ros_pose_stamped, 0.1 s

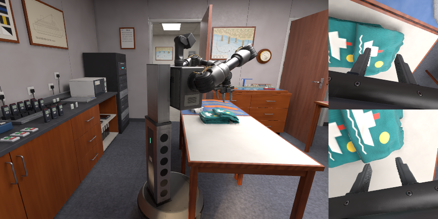R 514 -45 207, 20 -3 -98, 89 -41 19, 50. L 580 95 207, 16 -12 -98, 90 -39 19, 50. Base. Camera -594 -1030 509, 44 86 -27, 89 -46 0
right_pose: {position: {x: 0.5139, y: -0.0452, z: 0.2074}, orientation: {x: 0.837, y: 0.538, z: 0.078, w: 0.066}}
right_gripper: {position: 0.0498}
left_pose: {position: {x: 0.5797, y: 0.0947, z: 0.2070}, orientation: {x: 0.834, y: 0.542, z: 0.033, w: 0.094}}
left_gripper: {position: 0.0498}
base: {forward: 0.0000, left: 0.0000, turn_left: 0.000}

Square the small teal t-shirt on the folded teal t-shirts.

right_pose: {position: {x: 0.5082, y: -0.0427, z: 0.2042}, orientation: {x: 0.837, y: 0.538, z: 0.079, w: 0.070}}
left_pose: {position: {x: 0.5727, y: 0.0971, z: 0.2048}, orientation: {x: 0.834, y: 0.542, z: 0.033, w: 0.094}}
